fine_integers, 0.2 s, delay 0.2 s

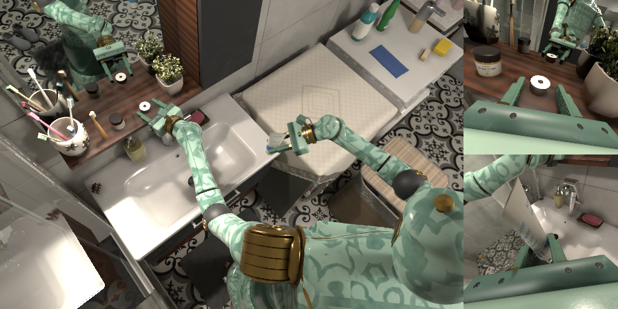R 432 161 1180, -18 85 -50, 98 21 0, 30. L 505 613 1212, 53 82 -23, 84 -55 1, 62. Camera -90 317 2157, 43 -2 -90, 10 -99 7
43186,16118,118044,-13871,-17126,-7951,3034,50519,61254,121156,-18292,-9990,-14619,6174

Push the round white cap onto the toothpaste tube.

43042,16103,118080,-13863,-17128,-7952,0,50714,61591,120954,-18316,-9986,-14621,6174
